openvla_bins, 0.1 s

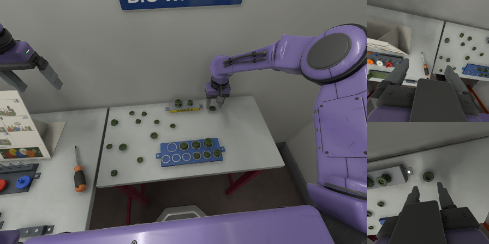R 140 -79 748, 0 56 83, 99 -9 6, 48. L -431 -111 486, 0 55 84, 99 -8 6, 94. Base. Head -6 57. Camera 636, 0 -55 -84

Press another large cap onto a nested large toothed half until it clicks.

128 128 129 128 128 128 130 128 128 128 128 128 128 255 128 128 128 128 128
